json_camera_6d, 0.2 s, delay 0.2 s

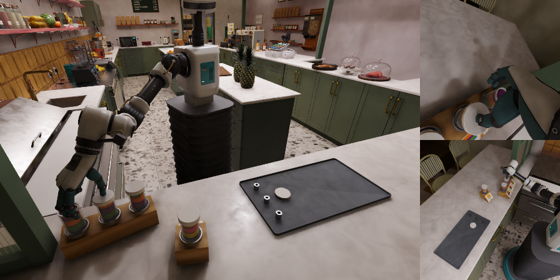R -328 169 570, 4 87 49, -44 46 -77, 70, tips 16 4 124, 23 89 125, 7 89 126, -10 41 66, -22 39 59. Base. Camera 580, -2 -88 -48
{"arm": {"position": [-0.328, 0.169, 0.570], "rotation": [0.896, 0.185, -0.404, -0.442, 0.455, -0.773], "gripper": 0.070, "thumb": [0.016, 0.004, 0.124], "index": [0.023, 0.089, 0.125], "middle": [0.007, 0.089, 0.126], "ring": [-0.010, 0.041, 0.066], "little": [-0.022, 0.039, 0.059]}, "base": [0.000, 0.000, 0.000]}

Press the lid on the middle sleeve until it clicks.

{"arm": {"position": [-0.328, 0.191, 0.583], "rotation": [0.896, 0.194, -0.399, -0.443, 0.444, -0.779], "gripper": 0.067, "thumb": [0.013, 0.006, 0.125], "index": [0.024, 0.089, 0.126], "middle": [0.007, 0.088, 0.126], "ring": [-0.010, 0.041, 0.065], "little": [-0.021, 0.039, 0.059]}, "base": [0.000, 0.000, 0.000]}
